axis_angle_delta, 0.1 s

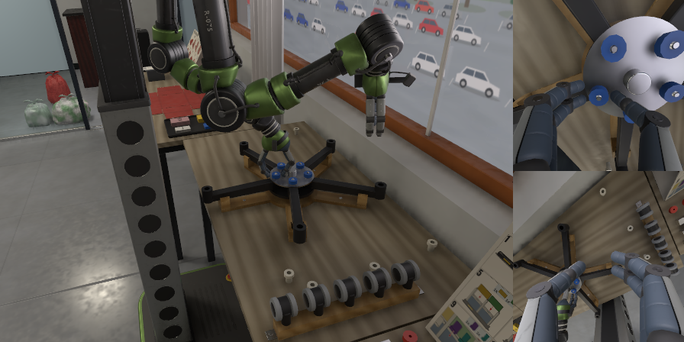R 448 -297 361, 11 1 -99, -50 -87 -6, 36, tips 0 -27 146, 12 26 147, -12 26 147. L 305 0 96, 0 0 -100, 89 -46 0, 35, tips 0 26 145, 12 -28 147, -12 -25 146. Base. Camera -86 -1026 740, 26 82 -50, 95 -32 -3

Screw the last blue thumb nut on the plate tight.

right position: 0.0 0.1 0.0; gripper: 3.6; thumb: 0.0 0.0 0.0; index: 0.0 0.0 0.0; middle: 0.0 0.0 0.0
left position: 0.0 0.1 0.0; rotation: -0.09 0.52 0.85 0.2; gripper: 3.8; thumb: 0.0 0.1 0.0; index: 0.0 0.2 0.0; middle: 0.0 -0.4 0.1
base: 0.0 0.0 0.0
